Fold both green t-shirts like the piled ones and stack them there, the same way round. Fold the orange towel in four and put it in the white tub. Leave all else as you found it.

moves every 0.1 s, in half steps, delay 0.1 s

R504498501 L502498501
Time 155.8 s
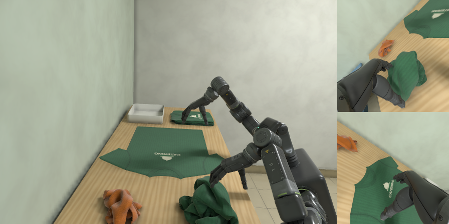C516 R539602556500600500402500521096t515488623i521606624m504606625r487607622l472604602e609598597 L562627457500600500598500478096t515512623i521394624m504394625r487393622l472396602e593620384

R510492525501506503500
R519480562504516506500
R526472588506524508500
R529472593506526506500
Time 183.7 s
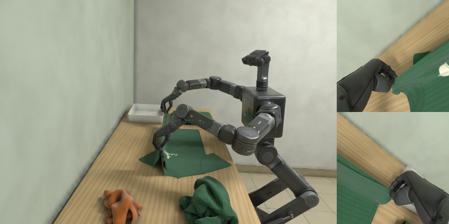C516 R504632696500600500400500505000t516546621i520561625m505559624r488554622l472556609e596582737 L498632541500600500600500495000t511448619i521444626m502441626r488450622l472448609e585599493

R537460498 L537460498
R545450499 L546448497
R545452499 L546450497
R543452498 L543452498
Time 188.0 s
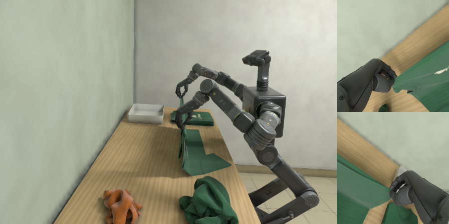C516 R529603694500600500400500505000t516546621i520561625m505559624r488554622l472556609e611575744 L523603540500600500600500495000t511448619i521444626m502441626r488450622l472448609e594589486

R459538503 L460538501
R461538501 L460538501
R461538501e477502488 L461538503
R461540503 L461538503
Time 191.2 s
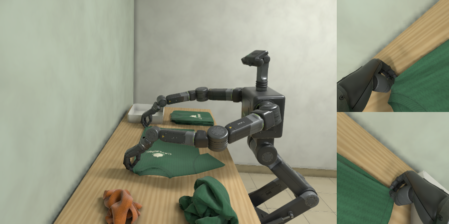C516 R468663697500600500400500505000t516546621i520561625m505559624r488554622l472556609e569599708 L462662543500600500600500495000t511448619i521444626m502441626r488450622l472448609e563610523

hold
hold
hold
hold
R502496501 L502496501
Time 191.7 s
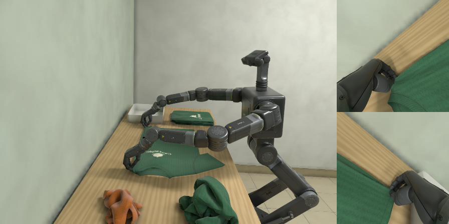C516 R468662697500600500400500505000t516546621i520561625m505559624r488554622l472556609e569599708 L462662543500600500600500495000t511448619i521444626m502441626r488450622l472448609e563610523

R500496500t503519490i500483493m500493497r500502500l500501500 L500496500t507485492i498518492m502510495r500499500l500498500
R498496499t501502499i501492498m500499500r500505500l500505500 L498496499t505503501i499506497m502503498r500493500l500494500
R498496499t499489503i501499500m499502501r500507500l500507500 L498496499t504514505i500500499m502501499r500492500l500493500
R498496499t499481503i500505500m500507500r500509500l500508500 L498496499t505523506i500492500m502495499r500489500l500490500
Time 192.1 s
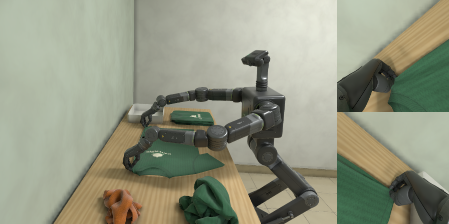C516 R467662697500600500400500505000t516545621i521560625m504559625r488557622l472559609e569599707 L461662543500600500600500495000t511449619i521444625m503441626r488446622l472444609e562609524

Rt499485503i500502500m500503500r500503500l500503500 L498496499t505520506i500496500m501500499r500496500l501495500
R500496500t499487501i500507500m500506500r500506500l501506500 L497496501t503517502i500491500m500494499r500493500l500492500
R500494500t500497500i500502500m500502500r500503500l501503500 L499494502t500504500i500498500m500498500r500497500l500497500
R502484501t500494500i500507500m500507500r500508500l500509500 L502484501t499505500i500494500m500493500r500492500l500492500
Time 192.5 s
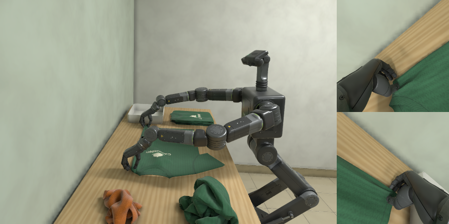C516 R467662698500600500400500505022t515527624i521565625m504565625r488564622l472566609e568599706 L460662543500600500600500495020t516472625i521437625m504438625r488438622l472436609e562609525

R504472501t500499500i500502500m500502500r500503500l500503500 L504472499t499500500i500498500m500497501r500497500l500497500e497482497
R506464502t500494500i500507500m500507500r500507500l500507500 L505464498t499506500i500493500m500492500r500492500l500492500
R506464500t500498500i500502500m500502500r500502500l500502500 L507464498t500501500i500498500m500498500r500498500l500498500
R506466500t500493500i500508500m500508500r500507500l500507500 L507468498t500506500i500493500m500494500r500493500l500493500
